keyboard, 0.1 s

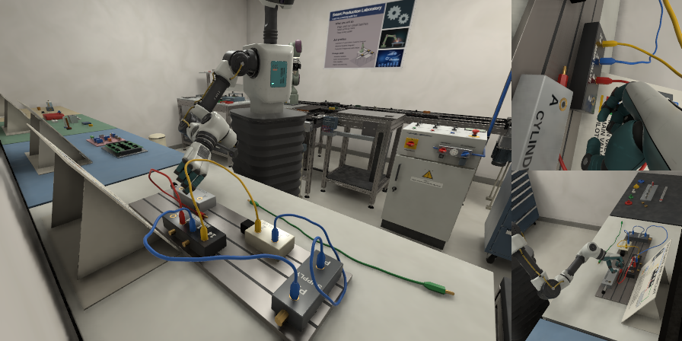R -208 305 596, -64 73 -24, 34 -1 -94, 12, tips 17 28 106, 17 66 107, 7 44 74, -10 40 66, -22 39 60. Base. Camera 385, 0 38 92, 100 0 0

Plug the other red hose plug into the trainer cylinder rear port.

> a5 f3 w3 e3 l2 x1
